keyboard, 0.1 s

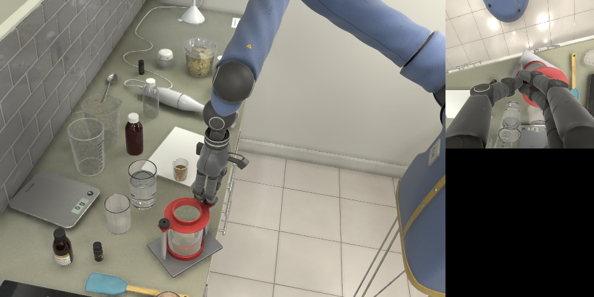R 48 932 878, 0 100 0, -44 0 -90, 0, tips 0 -5 174, 15 7 177, -15 8 176. Base. Camera 2022, 6 66 75, 100 -8 0

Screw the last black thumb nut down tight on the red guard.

> e4
